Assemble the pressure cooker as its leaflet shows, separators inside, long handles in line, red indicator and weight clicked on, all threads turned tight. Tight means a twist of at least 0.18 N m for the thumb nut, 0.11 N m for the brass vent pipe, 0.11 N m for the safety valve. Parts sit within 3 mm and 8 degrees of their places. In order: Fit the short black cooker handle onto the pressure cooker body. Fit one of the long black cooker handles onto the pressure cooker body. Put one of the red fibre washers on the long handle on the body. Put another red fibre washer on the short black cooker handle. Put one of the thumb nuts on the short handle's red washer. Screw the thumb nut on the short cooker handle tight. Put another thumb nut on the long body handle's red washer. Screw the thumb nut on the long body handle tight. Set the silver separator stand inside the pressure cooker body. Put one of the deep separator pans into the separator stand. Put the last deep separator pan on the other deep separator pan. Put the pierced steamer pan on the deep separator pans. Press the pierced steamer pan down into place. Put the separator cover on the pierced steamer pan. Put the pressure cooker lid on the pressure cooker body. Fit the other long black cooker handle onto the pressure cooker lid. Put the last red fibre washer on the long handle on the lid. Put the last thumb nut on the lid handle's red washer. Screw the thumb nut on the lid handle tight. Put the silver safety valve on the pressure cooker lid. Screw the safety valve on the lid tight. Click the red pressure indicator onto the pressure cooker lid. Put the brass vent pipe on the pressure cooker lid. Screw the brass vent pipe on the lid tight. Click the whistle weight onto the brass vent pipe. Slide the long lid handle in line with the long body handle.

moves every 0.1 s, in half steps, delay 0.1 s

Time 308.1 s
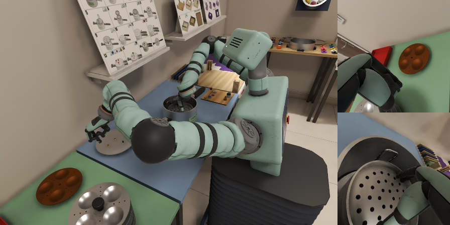C535 R507654475500600497484503599080t512479598i518602597m504599598e550576506 L428622382500600500595500533000t518463568i515460604m505463563e487571323

R502502499t501488490i500509493m500516489
R502504499496500501500t502485487i501509492m500516488
R501504498t502481484i501510492m499517488
R501504498496500499500t502478481i501510492m499517489
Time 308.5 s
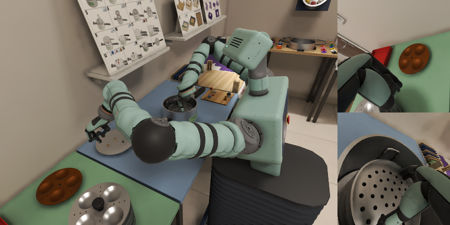C535 R507655474500600495484505599080t512484598i517605593m504604593e550577506 L428622382500600500595500533000t518463568i515460604m505463563e487571323

R499502496t502475479m499518490
R499502496t503473476i501510492m499518489
R499502496t503471473i501511492m499519489
Rt503469470m499520488
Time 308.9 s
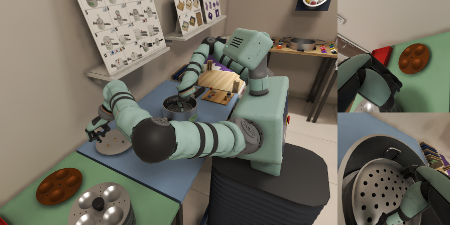C535 R506655474501600495485505599080t511485598i517606591m504605592e549577505 L428622382500600500595500533000t518463568i515460604m505463563e486571324

R501502496t504467468i502512492m499520488
Rt505465465i502512491m499521487
R503502497t505464464i502512490
Rt506464463i503513489m499522486
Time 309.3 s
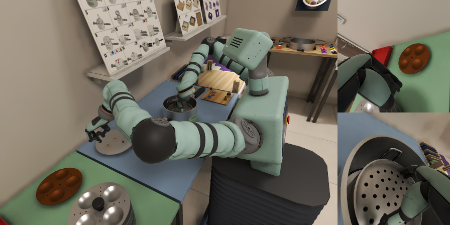C535 R506655473501600495485505599080t508485598i517607592m504606592e549577505 L428622382500600500595500533000t518463568i515460604m505463563e487571323

R502504499496500499500t509464463i503514488m499522485
Rt511464462i503515487m499523483
Rt512464463
R504502501494500500500i503515486m498524483
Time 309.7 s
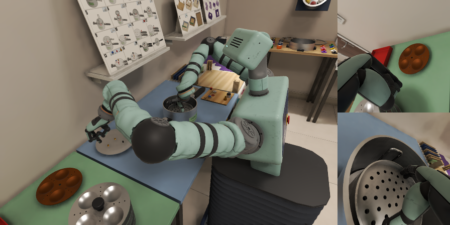C535 R506655473501600495485505599080t505485598i517607592m504607593e549577505 L429622382500600500595500533000t518463568i515460604m505463563e487571323

Ri504516486m498524482
R504500501494498498500t510464463i504516485m498524481
R502500501492498498500i504516484
R501498502492500500500i504516484m498524480
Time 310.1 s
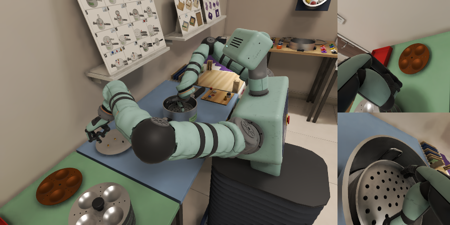C535 R506655473501600493484507599080t503487599i517608591m503609593e550577506 L428622382500600500595500533000t518463568i515460604m505463563e486571324

Ri505516484
Rt511462463i505517484m499524480
Rm499524479
Ri505517484
Ri506517483
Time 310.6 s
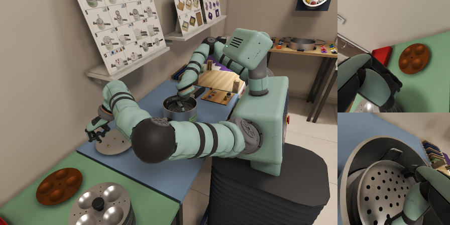C535 R506654473501600491485509598080t501488599i517609590m503610592e550577507 L428622382500600500595500533000t518463568i515460604m505463563e487571323

Rt510462462
R502498501500500500500t510461462i506517483m499523478
R501498502502500501500t510461463
R501496502502500501500t510461462
R499496504502500501500t510461462i506517482
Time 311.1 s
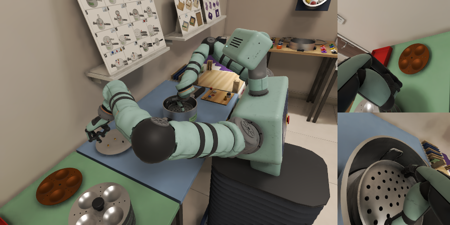C535 R506655473501600492485508599080t501488599i517609590m503610592e550577506 L428622382500600500595500533000t518463568i515460604m505463563e487571323

R499496504t510461462i507517482
R499496504t510461462
R498496506t510461462i507518482
R500498506t510461462
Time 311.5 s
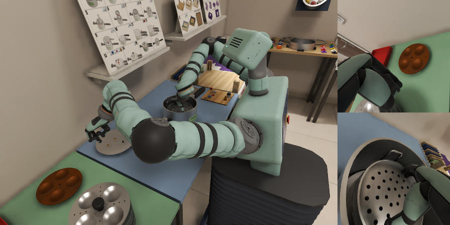C535 R505654474501600493485507599080t501488599i517609590m504610592e550577506 L428622382500600500595500533000t518463568i515460604m505463563e487571323

R503498505t510461462m498523478
R505498504t510461462
R508496502t510461462i507518481
R508496502t510461462
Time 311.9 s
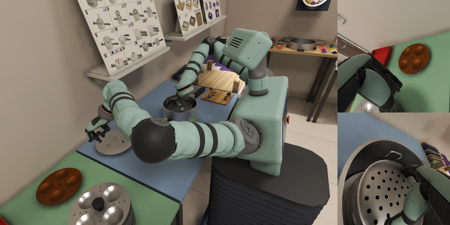C535 R505654475501600493485507599080t501489599i517609591m504611591e550577506 L428622382500600500595500533000t518463568i515460604m505463563e487571323

R506498502t510461462i507518480
Rt510461462
Rt510461462
R504498501t510461462
Rt510461462
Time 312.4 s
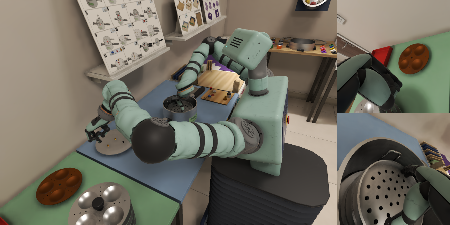C535 R506654475501600493485507599080t501489599i518609590m504611591e550577507 L428622382500600500595500533000t518463568i515460604m505463563e487571323

Rt510461462i507518479
Rt510461462
Rt510461462
Rt510461462m497522479
Rt510460462
Rt510460462i507519480
Rt509480489i500500501m499500500
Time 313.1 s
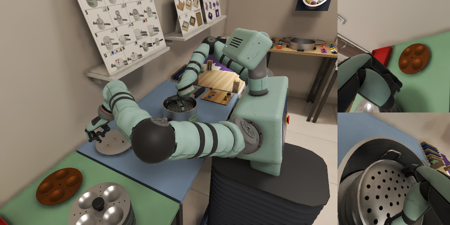C535 R506655475501600493485507599080t501489599i518610589m504611590e551577507 L428622382500600500595500533000t518463568i515460604m505463563e487571323

Rt509481491i500499503m500499501
Rt510486495i500493507m500496505
Rt506495500i500486510m500492508
Rt503503503i500486509m500489509
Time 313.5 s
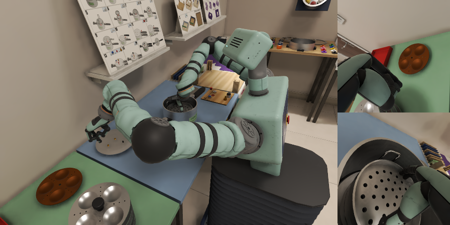C535 R506654475501600494485506599080t511483600i518603596m504604596e551576506 L429622382500600500595500533000t518463568i515460604m505463563e487571323

R502502499t500506504i500487508m500487509
Rt503506503i500491504
Rt501504502i500492504m500485507
Ri500493503m500483506
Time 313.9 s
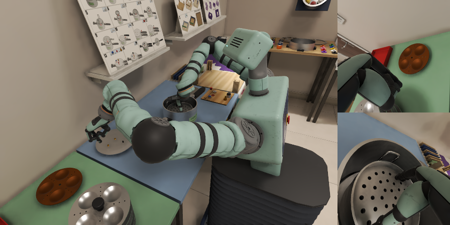C535 R506654475500600495485505599080t514489603i517591604m503601602e550576506 L429622382500600500595500533000t518463568i515460604m505463563e487571323

Rm500481506
R504506499t499500500m500480505
R504500499m500478505
R504490499i501498501m500477504
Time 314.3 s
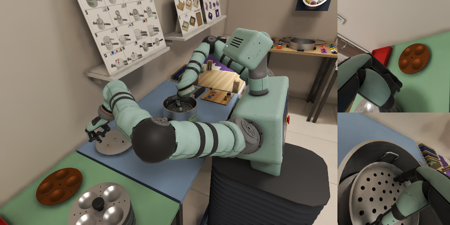C535 R506653475501600496485504599080t513489603i517587605m503595604e550575506 L428622382500600500595500533000t518463568i515460604m505463563e486571324

R502472499i501500500m500480503
R502450499i500502499m500491501
R504440499i500503499m500508499
R504442499m500512498
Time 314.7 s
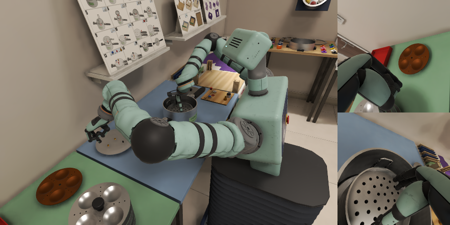C535 R506644475501600493484507599080t513489603i518587605m503578607e554570506 L428622382500600500595500533000t518463568i515460604m505463563e487571323

R504454501m500512498
R501470502
R502486501
R502494501
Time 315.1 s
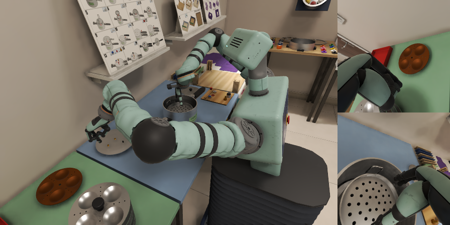C535 R506637475501600493485507599080t513489603i518589604m503589605e557566505 L428622382500600500595500533000t518463568i515460604m505463563e487571323

hold
hold
R505528505506508502500
R505554512512514501500
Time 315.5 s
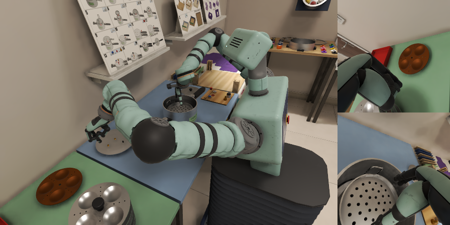C535 R506640475500600495487505599080t513489603i518589604m503589605e555567505 L429622382500600500595500533000t518463568i515460604m505463563e487571323

R503554511510510501500e470534496
R503540505506506502500e477532500
R503532503
R504526501
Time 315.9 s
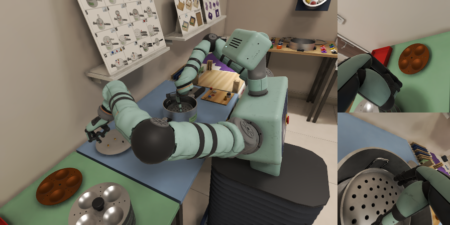C535 R506650477500600500493500600080t513489603i518589604m503589605e550574504 L428622382500600500595500532000t518463568i515460604m505463563e487571323

R503514503
R503502505
R503498505
R503498505
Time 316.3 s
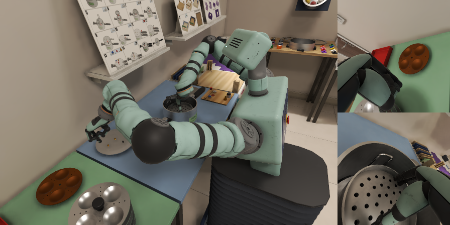C535 R506653478500600500493500600080t513489603i518589604m503589605e550575505 L428622382500600500595500533000t518463568i515460604m505463563e487571323

R502498507
hold
R503496503
hold
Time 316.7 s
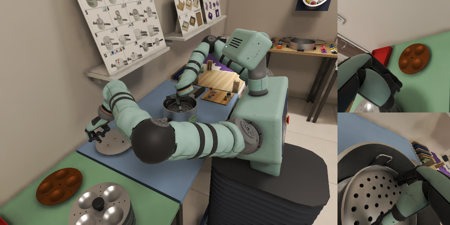C535 R506652478500600500493500600080t513489603i518589604m503589605e550575505 L428622382500600500595500533000t518463568i515460604m505463563e487571323

R503498497
R504496493
R504484495
R502468499
R502446501
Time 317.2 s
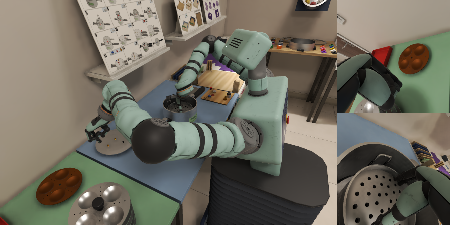C535 R506650477500600500493500600080t513489603i518589604m503589605e551573504 L428622382500600500595500533000t518463568i515460604m505463563e487571323

R502432499
R502444499
R504464501
R502482501
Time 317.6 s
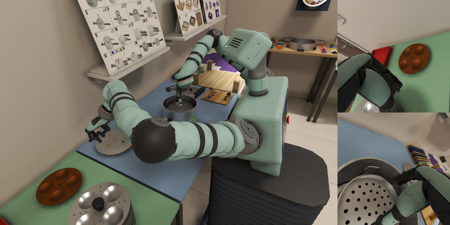C535 R506639477500600500493500600080t513489603i518589604m503589605e555566503 L429622382500600500595500533000t518463568i515460604m505463563e487571323

R502494501
hold
R504496501
hold
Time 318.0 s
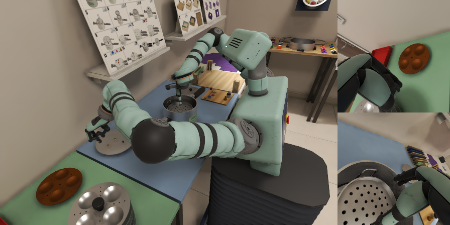C535 R506638477500600500493500600080t513489603i518589604m503589605e556565503 L428622382500600500595500533000t518463568i515460604m505463563e487571323

hold
hold
hold
Ri501500500m501500500
Ri502500500m502500500
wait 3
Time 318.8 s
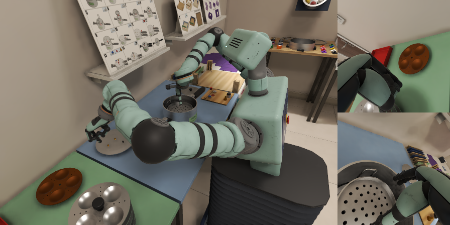C535 R506637477500600500493500600080t513489603i520589604m505589605e556565503 L428622382500600500595500533000t518463568i515460604m505463563e487571323

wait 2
R507490512t500506501i500492501m500495500
R510482530t500511501i500486501m500489500
R519480557t500513501i500486501m500488500
R527484582t500513500i500489500m500488500
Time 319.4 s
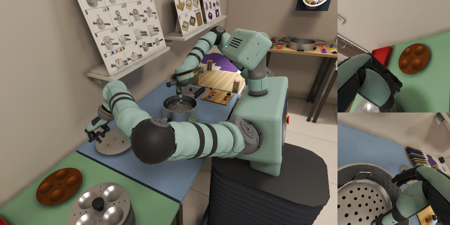C535 R508635484500600500493500600067t513498604i520577605m505580605e561564507 L428622382500600500595500533000t518463568i515460604m505463563e487571323

R531494598500498500500t500512500i500489500m500488500
R532502602t500512500i500491500m500488500
R533510600t500506500i500499500m500498500
R531516600t501517498i500493499m500493499
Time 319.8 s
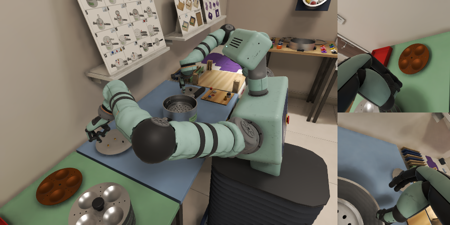C535 R514635506500600499491501600043t513511604i520567606m505568605e577566519 L429622382500600500595500533000t518463568i515460604m505463563e487571323

R531520600t500503500i500498500m500497500
R530522602t501509499i500493499m500493499
R531524600500498500500t500495501i500501500m500499500
R531526598
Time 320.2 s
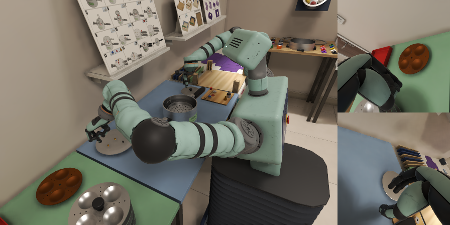C535 R521641528500600499491501600031t513519604i520562605m505563605e591572526 L428622382500600500595500533000t518463568i515460604m505463563e487571323

R531530598
R529534597
R528536595
R526538592
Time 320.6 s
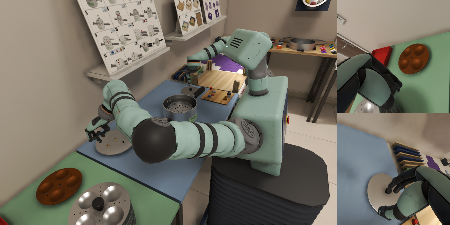C535 R527649550501600499490501600038t513514605i520565605m505565605e600579530 L429622383500600500595500533000t518463568i515460604m505463563e487571323

R525540584
R523540573501498502500
R517532550
R509522527
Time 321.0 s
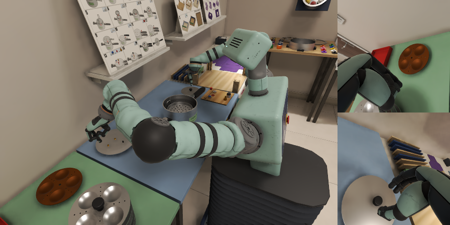C535 R532658566500600499489501599038t513514605i520565605m505565605e603585532 L429622383500600500595500533000t518463568i515460604m505463563e487571323

R503508511
R500500500
hold
hold
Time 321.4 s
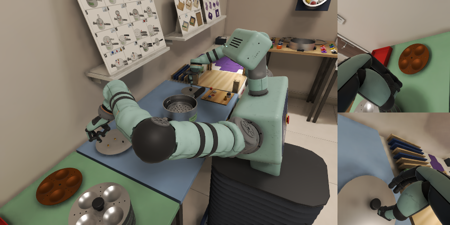C535 R532660568500600499490501599038t513514605i520565605m505565605e603585532 L429622383500600500595500533000t518463568i515460604m505463563e487571323

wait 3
R501496498
hold
hold
R501526496
R504552495502500499500
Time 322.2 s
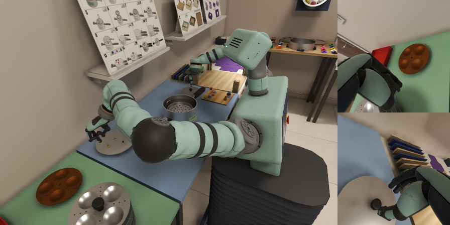C535 R532662567500600499490501599038t513514605i520565605m505565605e602586532 L429622383500600500595500533000t518463568i515460604m505463563e487571323

R503544497
R501522498
R502512499
R502510499
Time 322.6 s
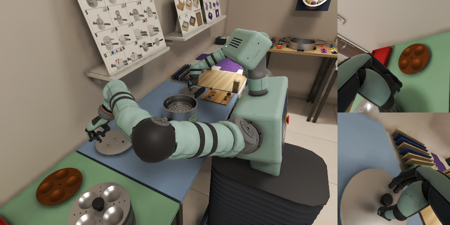C535 R532669567500600500490500599038t513514605i520565605m505565605e600589533 L428622383500600500595500533000t518463568i515460604m505463563e487571323

hold
R501498498
Rt500503500i500498500m500498500
Rt500506500i500496500m500496500
Ri500496500
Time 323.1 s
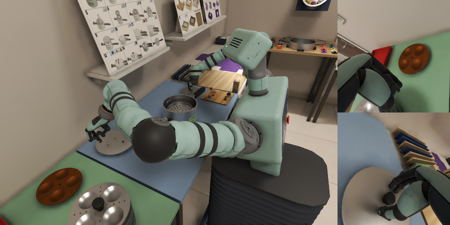C535 R532670567500600500490500599034t513516605i520563605m505563605e599589533 L429622383500600500595500533000t518463568i515460604m505463563e487571323

Rt500505499i500495500m500496500
Rt500505499i500496500m500496500
Rt500504500i500496500m500496500
Ri500496500m500496500
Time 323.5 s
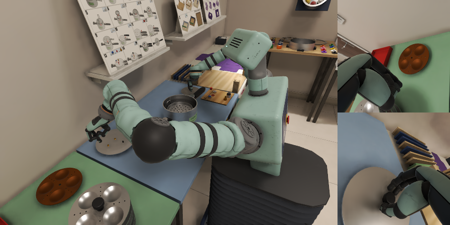C535 R532670567500600500490500599023t513522604i520558605m505558605e599589533 L429622383500600500595500533000t518463568i515460604m505463563e487571323

Rt499502500i500496500m500496500
Rt499504500i500496500m500496500
R502498499i500496500m500496500
Rt500501500i500496500m500496500
Ri500499500m501500500
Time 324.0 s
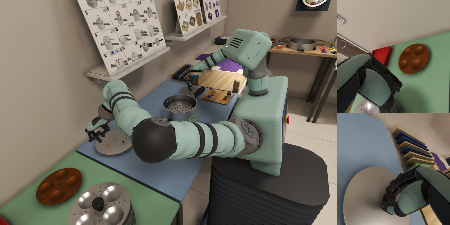C535 R532670567500600500490500599017t513524605i520553605m505554605e599589533 L429622383500600500595500533000t518463568i515460604m505463563e487571323

Rt501506498i500498499m500498499
Rt501512497i499497499m500496498
R502496499t501515496i499495498m500494498
R502488499t501513496m500494498
R501480498t501513496i499493498
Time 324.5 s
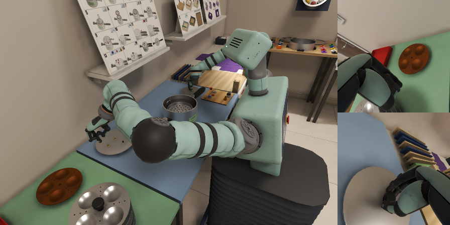C535 R532670567500600500490500599015t513526604i520553605m506554605e600589533 L429622383500600500595500533000t518463568i515460604m505463563e487571323

R501470498m499493497
R502462499
R502458499
R501460498
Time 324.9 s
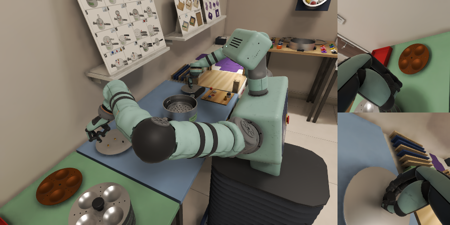C535 R532663567500600500490500599014t513526604i520553605m505554605e602587533 L429622383500600500595500533000t518463568i515460604m505463563e487571323

R501474498
hold
hold
hold
R500484494
